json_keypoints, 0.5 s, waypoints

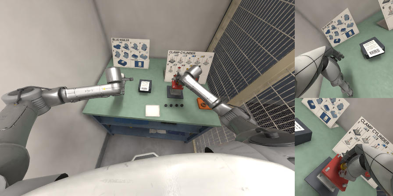R 681 -372 135, 0 0 -100, 100 -7 0, 18, tips 16 33 134, 26 68 135, 7 68 135, -11 46 60. L 643 81 209, 0 0 -100, -100 0 0, 104, tips 9 10 133, 25 -112 135, 6 -113 135, -11 -113 131. Base. Camera 128 -12 755, 57 -9 -82, -16 -99 0
{"right": {"points": [681.2, -372.2, 254.6, 662.4, -370.5, 134.6, 700.5, -373.1, 134.6], "thumb": [15.7, 33.4, 134.0], "index": [25.6, 68.1, 135.1], "middle": [6.9, 67.5, 135.4], "ring": [-10.8, 46.4, 60.0]}, "left": {"points": [643.1, 81.2, 328.7, 581.0, 81.4, 208.8, 704.7, 81.4, 208.6], "thumb": [8.8, 9.9, 133.1], "index": [24.9, -112.5, 134.8], "middle": [6.5, -112.5, 135.3], "ring": [-11.4, -113.2, 131.3]}, "base": [0.0, 0.0, 0.000]}

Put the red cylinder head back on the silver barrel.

{"right": {"points": [681.3, -372.7, 254.3, 652.1, -370.2, 134.3, 710.8, -374.3, 134.4], "thumb": [14.3, 22.7, 133.8], "index": [25.8, 79.9, 135.3], "middle": [6.8, 78.1, 135.7], "ring": [-10.8, 45.4, 65.9]}, "left": {"points": [643.3, 81.4, 328.6, 581.1, 81.4, 208.8, 704.8, 81.4, 208.5]}}
